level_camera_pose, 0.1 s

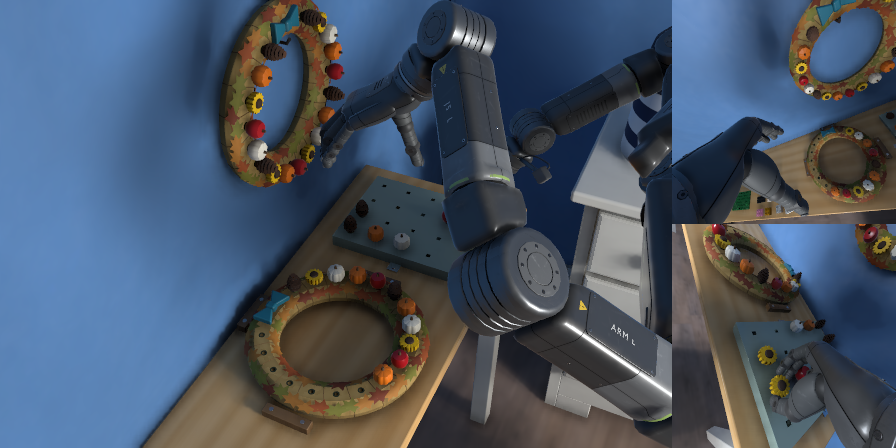R 232 1089 1223, 0 100 0, -98 0 -21, 30, tips 15 23 124, 24 68 125, 6 68 126, -10 40 66, -21 39 60. L 21 657 886, 0 100 0, 97 0 -23, 96, tips 15 12 123, 21 -106 124, 4 -106 125, -13 -107 122, -28 -104 102. Base. Camera 1139, -3 66 75, 100 5 0
R558772556500600500402500479030t500500500i500500500m500500500r500500500l500500500 L505664471500600500597500477096t500500500i500500500m500500500r500500500l500500500 B500500500

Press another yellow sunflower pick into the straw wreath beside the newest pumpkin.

R558771556500600500402500479029t500499500i500496500m500501500r500501500
